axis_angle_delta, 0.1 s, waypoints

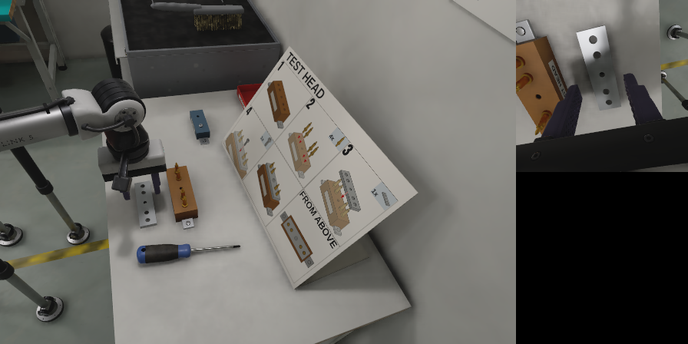R 611 -186 53, 1 -1 -100, -96 -28 -1, 50. Camera 764 -583 617, 13 63 -77, 99 -5 13

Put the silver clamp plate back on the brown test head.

position: 0.1 0.0 -3.5; rotation: 0.78 -0.61 -0.14 0.5
